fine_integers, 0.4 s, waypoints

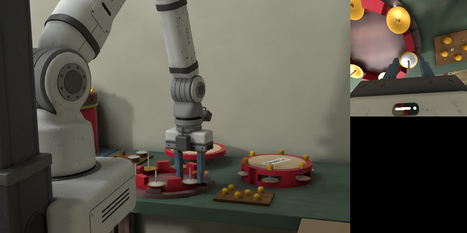R 453 -159 42, 1 -1 -100, -23 -97 0, 47. Base. Camera -736 -436 397, 95 25 -16, 25 -97 -2
45288,-15888,4159,31149,-3663,187,4714,0,0,0

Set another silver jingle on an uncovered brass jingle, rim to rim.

45710,-15188,8107,31157,-3594,185,4714,0,0,0
